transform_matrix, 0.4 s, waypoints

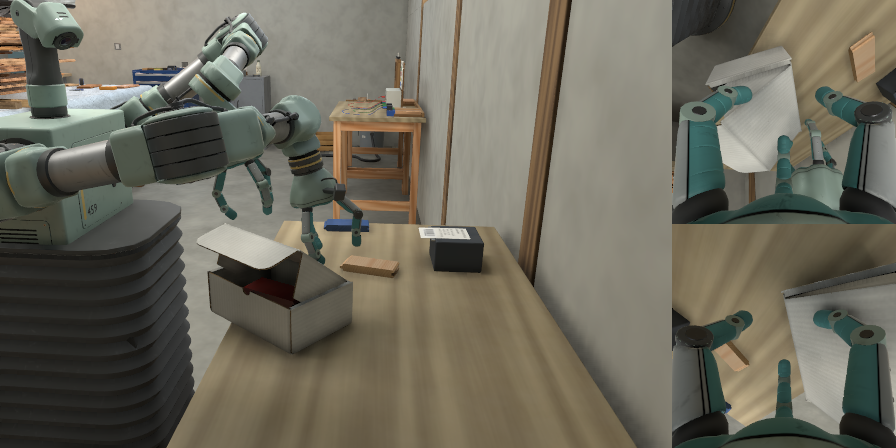R 556 -37 143, 27 1 -96, -95 -13 -27, 79, tips 0 -48 147, 41 22 147, -41 24 147. L 400 36 197, 28 2 -96, 34 93 12, 80, tips 0 48 147, 42 -24 147, -41 -24 147. Base. Camera 637 -989 503, -7 95 -31, 100 8 1
right matrix: 0.126 -0.954 0.273 0.556 -0.992 -0.129 0.006 -0.037 0.029 -0.271 -0.962 0.143; gripper: 0.079; thumb: 0.000 -0.048 0.147; index: 0.041 0.022 0.147; middle: -0.041 0.024 0.147
left matrix: -0.899 0.337 0.281 0.400 0.356 0.935 0.018 0.036 -0.256 0.116 -0.960 0.197; gripper: 0.080; thumb: 0.000 0.048 0.147; index: 0.042 -0.024 0.147; middle: -0.041 -0.024 0.147
base: 0.000 0.000 0.000

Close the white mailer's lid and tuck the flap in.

right matrix: 0.124 -0.955 0.270 0.555 -0.992 -0.126 0.009 -0.038 0.025 -0.269 -0.963 0.141; gripper: 0.082; index: 0.043 0.028 0.147
left matrix: -0.958 0.041 0.285 0.413 0.060 0.997 0.056 0.096 -0.282 0.071 -0.957 0.161
